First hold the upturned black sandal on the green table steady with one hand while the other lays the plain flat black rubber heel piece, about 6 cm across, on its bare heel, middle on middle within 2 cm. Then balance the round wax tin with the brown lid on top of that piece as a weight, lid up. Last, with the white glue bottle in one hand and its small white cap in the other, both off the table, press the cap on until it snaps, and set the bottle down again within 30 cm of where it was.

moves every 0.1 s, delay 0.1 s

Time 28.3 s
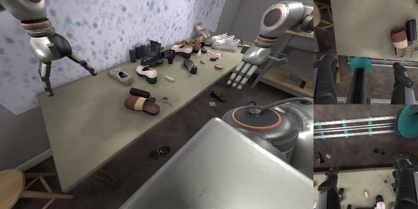C547 R601583366500600500424500435126t500425645i523574647m500574647r477574647e636528290 L426565337500600500576500565126t500576645i523426647m500426647r477426647e398520260

hold
B500498500
B500494500
B500489500
B500483500
B500477500
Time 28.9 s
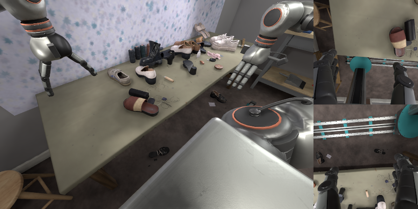C547 R601582366500600500424500435126t500425645i523574647m500574647r477574647e636528291 L426565337500600500576500565126t500576645i523426647m500426647r477426647e398520261

B500471500
B500466500
B500461500
B499456499
B499452499
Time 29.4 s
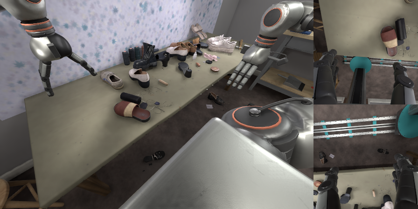C547 R601583366500600500424500435126t500425645i523574647m500574647r477574647e634528289 L426565337500600500576500565126t500576645i523426647m500426647r477426647e396520259

B500448500
B500444500
B500440500
B500437500
B500435500
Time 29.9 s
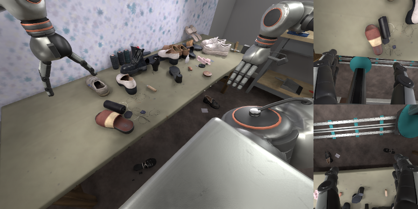C547 R601583366500600500424500435126t500425645i523574647m500574647r477574647e636528290 L426565337500600500576500565126t500576645i523426647m500426647r477426647e398520260

B500433499
B500431499
B500429500
B500428500
B500428500
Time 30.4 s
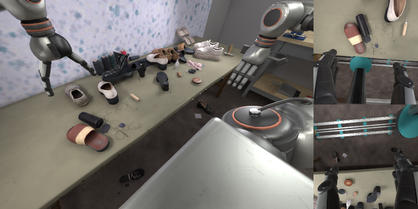C547 R601583366500600500424500435126t500425645i523574647m500574647r477574647e636528290 L426565337500600500576500565126t500576645i523426647m500426647r477426647e398520260

B499428500
B499428499
B501429499
B501431500
B499433500
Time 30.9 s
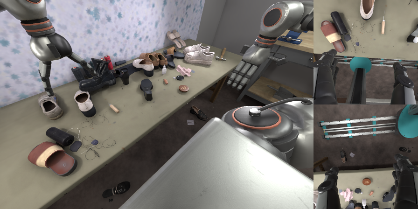C547 R601583366500600500424500435126t500425645i523574647m500574647r477574647e633528288 L426565337500600500576500565126t500576645i523426647m500426647r477426647e395520258

B499435500
B501438500
B501441499
B499444499
B499448500
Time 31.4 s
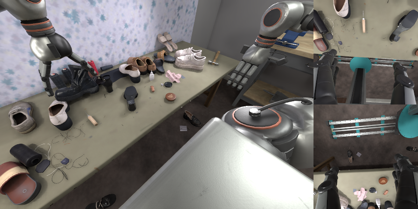C547 R601583366500600500424500435126t500425645i523574647m500574647r477574647e633528288 L426565337500600500576500565126t500576645i523426647m500426647r477426647e395520258

B501452500
B501457500
B500462500
B500467500
B500472500
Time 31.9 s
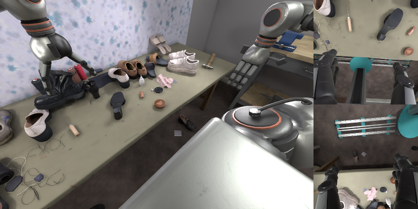C547 R601583366500600500424500435126t500425645i523574647m500574647r477574647e634528289 L426565337500600500576500565126t500576645i523426647m500426647r477426647e396520259

B500477500
B500482500
B500488500
hold
hold
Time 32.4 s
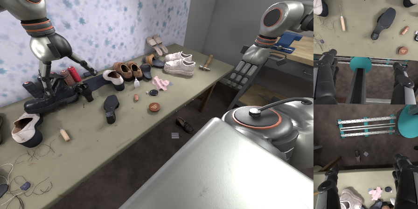C547 R601583366500600500424500435126t500425645i523574647m500574647r477574647e635528290 L426564337500600500576500565126t500576645i523426647m500426647r477426647e397520260

hold
hold
hold
hold
hold
